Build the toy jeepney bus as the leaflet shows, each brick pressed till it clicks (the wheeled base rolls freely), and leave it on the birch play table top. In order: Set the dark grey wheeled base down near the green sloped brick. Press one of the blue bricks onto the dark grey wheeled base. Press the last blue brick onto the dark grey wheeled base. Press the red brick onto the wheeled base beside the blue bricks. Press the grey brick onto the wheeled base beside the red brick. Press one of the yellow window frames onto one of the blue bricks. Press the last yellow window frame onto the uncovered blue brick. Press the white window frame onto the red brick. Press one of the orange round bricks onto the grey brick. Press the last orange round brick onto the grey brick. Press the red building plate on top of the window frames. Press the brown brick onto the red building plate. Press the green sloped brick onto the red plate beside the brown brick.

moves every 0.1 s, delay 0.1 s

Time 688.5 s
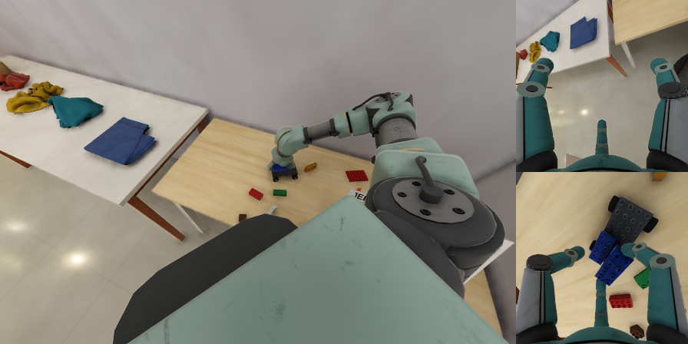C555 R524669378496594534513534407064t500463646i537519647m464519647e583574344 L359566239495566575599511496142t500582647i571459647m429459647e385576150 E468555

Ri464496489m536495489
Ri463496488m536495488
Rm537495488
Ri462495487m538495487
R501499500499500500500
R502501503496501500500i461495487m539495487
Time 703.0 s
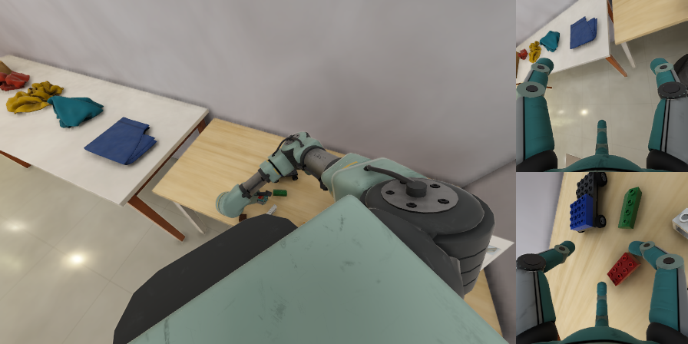C555 R501672350541564565466577445088t500448647i545526647m455526647e533601340 L359566239495566575599511496142t500582647i571459647m429459647e385576150 E468555

hold
R500500500
R498507502
R495516503
R496520503
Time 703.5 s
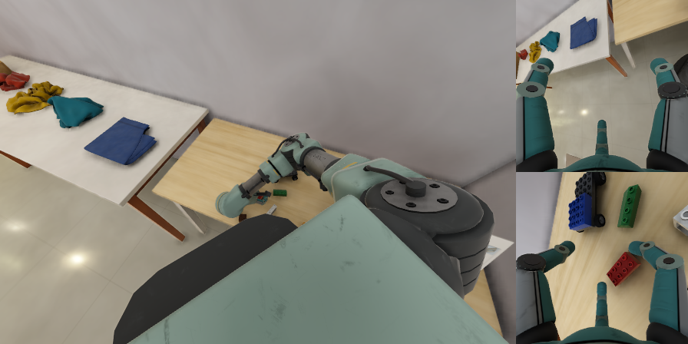C555 R500676351541564565466577445088t500448647i545526647m455526647e532603338 L359566239495566575599511496142t500582647i571459647m429459647e385576150 E468555

R498520502500500500500
R500513500
R501507500
R501502499
hold
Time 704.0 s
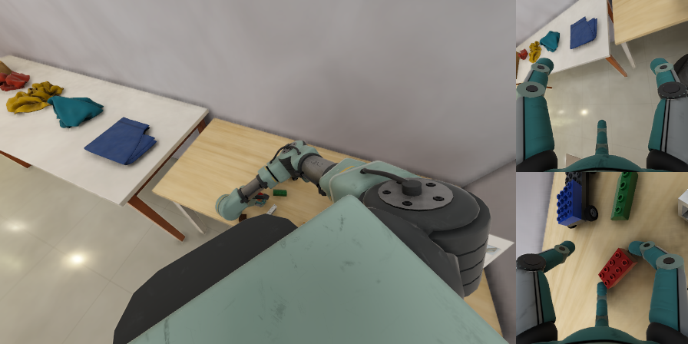C555 R499681351541564565466577445088t500448647i545526647m455526647e531606336 L359566239495566575599511496142t500582647i571459647m429459647e385576150 E468555

hold
Rt500504500i497498500m504498500
Rt500511500i490494500m510494500
Rt500511500m510494500
Ri494496500m506497500
Rt500506498i491495498m509495498
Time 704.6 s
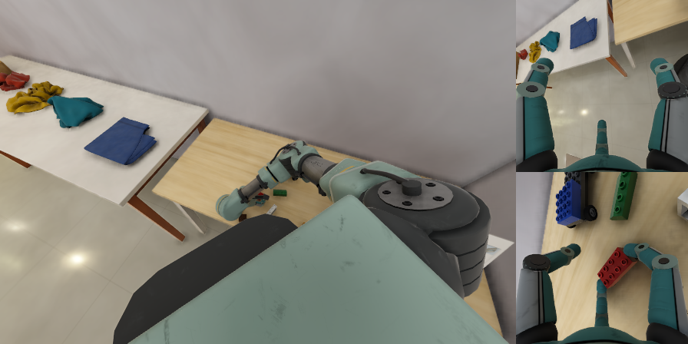C555 R499681351541564565466577445070t500458647i538521647m461521647e531606336 L359566239495566575599511496142t500582647i571459647m429459647e385576150 E468555

Rt500514496i479489494m521489494
Rt500524492i467482486m533482486
Rt500521492i465483485m535483485
Rt500491503i497502501m503502501
R501496500i497508502m503508502
